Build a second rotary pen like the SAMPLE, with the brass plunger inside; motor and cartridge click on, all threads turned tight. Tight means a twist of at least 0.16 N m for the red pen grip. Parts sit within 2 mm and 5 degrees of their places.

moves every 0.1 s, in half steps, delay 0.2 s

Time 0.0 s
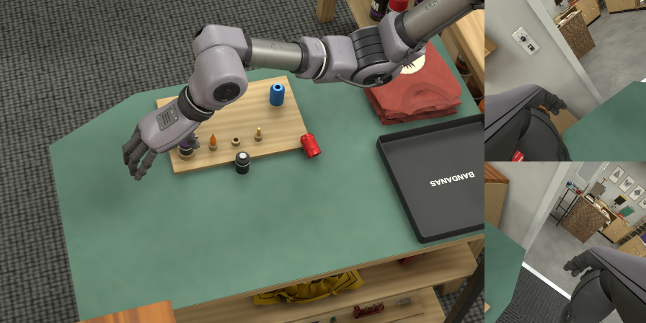C558 R456813557500600500404500472096t515488623i526605624m505606625r484606622l460602603e555790573 L476806446500600500596500528096t515512623i526395624m505394625r484394622l460398603e569782483

hold
L509506507506502501500
L523516515515504504500
L541526526525506506500
L557532538536510509500
L570540548546514509500
L582546556552516510500
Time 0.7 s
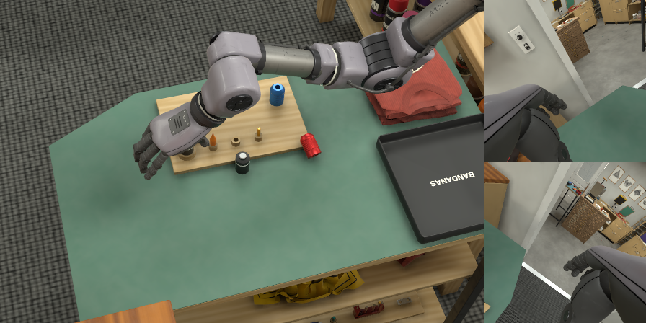C558 R456813557500600500404500472096t515488623i526605624m505606625r484606622l460602603e555790573 L483810452496599517597500523096t515512623i526395624m505394625r484394622l460398603e578787482

L582546556552516510500
L577544555550514508500
L566536546543512505500
L557530540539508504500
L545522529531506503500
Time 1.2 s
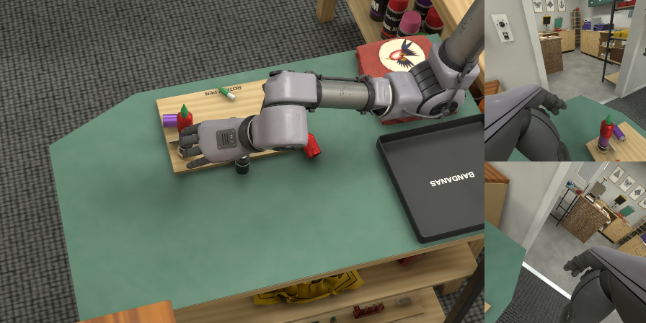C558 R456813557500600500404500472096t515488623i526605624m505606625r484606622l460602603e555790573 L502821467494582556599500510096t515512623i526395624m505394625r484394622l460398603e603795473

L536516523523504503500
L523508515514502502500
L509504507508500499500
hold
hold
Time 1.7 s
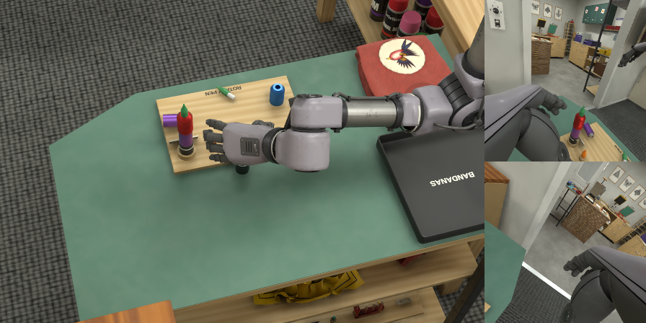C558 R456813557500600500404500472096t515488623i526605624m505606625r484606622l460602603e555790573 L511824473495571570600500507096t515512623i526395624m505394625r484394622l460398603e613795470

hold
B501501504
B502503515
B504506530
B507509545
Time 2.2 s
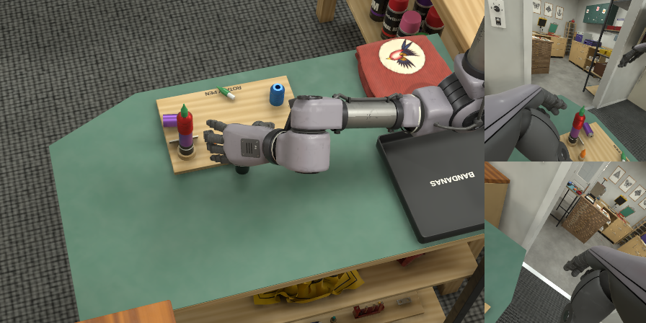C558 R456813554500600500404500471096t515488623i526605624m505606625r484606622l460602603e554790571 L511824471494571571600500509096t515512623i526395624m505394625r484394622l460398603e614795469

B509512557
B510514566
B510515572
B510516576
B510515574
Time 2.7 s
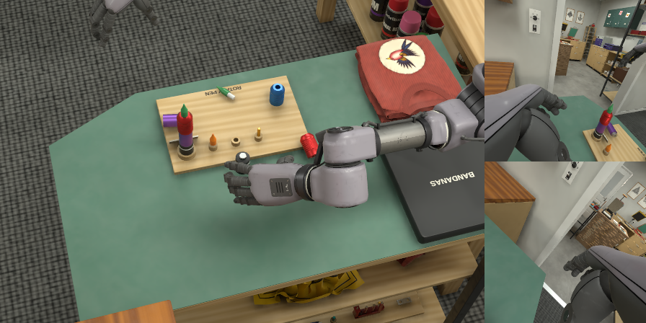C558 R453813514500600500413500451096t515488623i526605624m505606625r484606622l460602603e545789551 L524824444479571568596500529096t515512623i526395624m505394625r484394622l460398603e625795464

B510515571
L500500500 B509513562
B508511552
B506507537
B503504524
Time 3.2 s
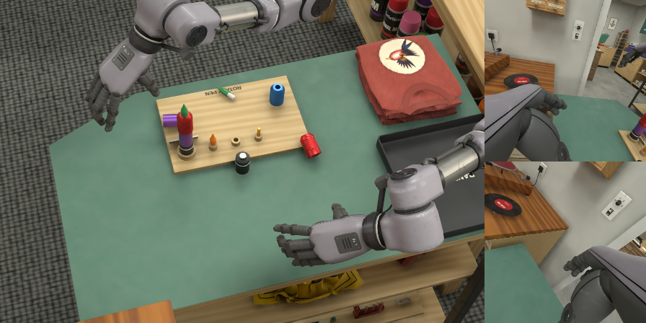C558 R460813468500600500427500432096t515488623i526605624m505606625r484606622l460602603e541789527 L546824418464571561586500551096t515512623i526395624m505394625r484394622l460398603e639795461

hold
hold
hold
hold
hold
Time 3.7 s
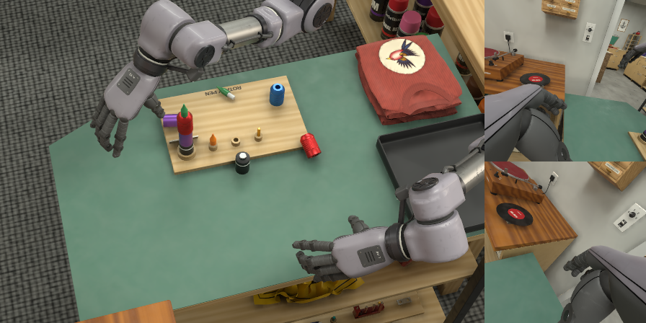C558 R462813461500600500429500429096t515488623i526605624m505606625r484606622l460602603e540790523 L550824414461571559584500555096t515512623i526395624m505394625r484394622l460398603e641795461

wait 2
Rr500497501
Rr502477499l503488505
Rr505443480l509458503
Rr504440455l513438480
Rr502461450l509452455
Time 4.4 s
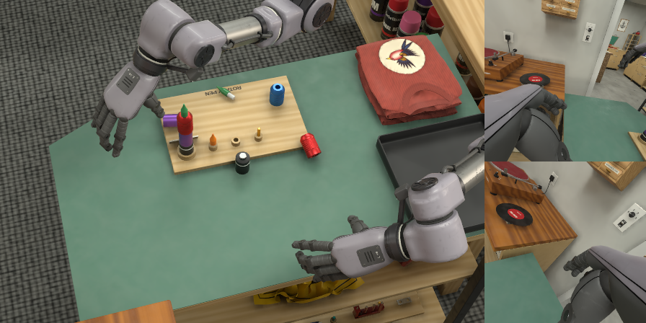C558 R462813461500600500429500429096t515488623i526605624m505606625r486578620l464586609e540790523 L550824414461571559584500555096t515512623i526395624m505394625r484394622l460398603e641795461

Rl504478456
Rr500498487l500498475
Rr500500494
R499504504500504498500t500502501i500498501m500498500r500501496l500500497
R498514514499514492500t500506501i499495501m500494500
